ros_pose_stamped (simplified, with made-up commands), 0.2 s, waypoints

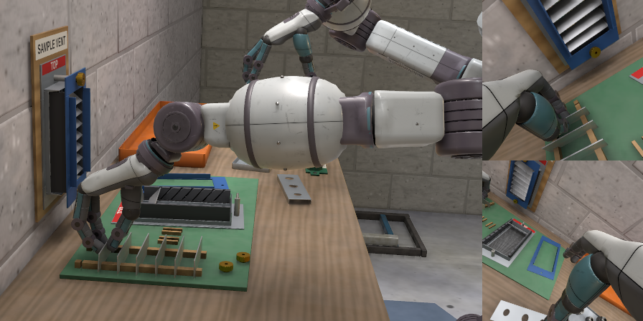R 700 -17 258, 0 0 -100, 100 0 0, 119, tips 21 -14 152, 30 130 154, 6 130 155. L 997 456 44, 7 -1 -100, -100 3 -7, 0, tips 21 -48 152, 30 -66 154, 6 -67 154. Base. Camera 757 1595 512, 2 -96 -26, -100 -3 5
right_pose: {position: {x: 0.7003, y: -0.0166, z: 0.2583}, orientation: {x: -0.707, y: -0.707, z: 0.000, w: 0.000}}
right_gripper: {position: 0.1190}
right_thumb: {thumb_x: 0.0213, thumb_y: -0.0135, thumb_z: 0.1519}
right_index: {index_x: 0.0300, index_y: 0.1296, index_z: 0.1536}
right_middle: {middle_x: 0.0057, middle_y: 0.1303, middle_z: 0.1545}
left_pose: {position: {x: 0.9974, y: 0.4563, z: 0.0443}, orientation: {x: -0.697, y: 0.716, z: -0.027, w: 0.023}}
left_gripper: {position: 0.0000}
left_thumb: {thumb_x: 0.0214, thumb_y: -0.0484, thumb_z: 0.1522}
left_index: {index_x: 0.0295, index_y: -0.0660, index_z: 0.1542}
left_middle: {middle_x: 0.0061, middle_y: -0.0671, middle_z: 0.1535}
base: {forward: 0.0000, left: 0.0000, turn_left: 0.000}

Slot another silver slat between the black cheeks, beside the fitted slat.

right_pose: {position: {x: 0.7002, y: -0.0166, z: 0.2584}, orientation: {x: -0.707, y: -0.707, z: 0.000, w: 0.000}}
left_pose: {position: {x: 0.9973, y: 0.4563, z: 0.0444}, orientation: {x: -0.697, y: 0.716, z: -0.027, w: 0.024}}
left_thumb: {thumb_x: 0.0224, thumb_y: -0.0580, thumb_z: 0.1496}
left_index: {index_x: 0.0296, index_y: -0.0581, index_z: 0.1516}
left_middle: {middle_x: 0.0061, middle_y: -0.0650, middle_z: 0.1528}
